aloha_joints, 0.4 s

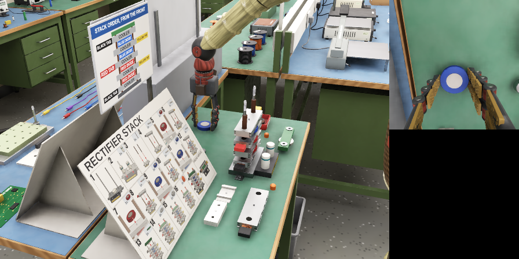R joints 35 77 17 38 0 48 -106, 670 -448 22, 0 0 -100, -94 34 0, 56. Torso joints 425. Camera 665 861 703, 3 -88 -48, -100 -2 -2
[0.612, 1.345, 0.297, 0.658, 0.001, 0.834, -1.841, 0.42, 0.425]

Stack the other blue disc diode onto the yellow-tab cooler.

[0.613, 1.338, 0.300, 0.664, 0.001, 0.832, -1.842, 0.35, 0.426]
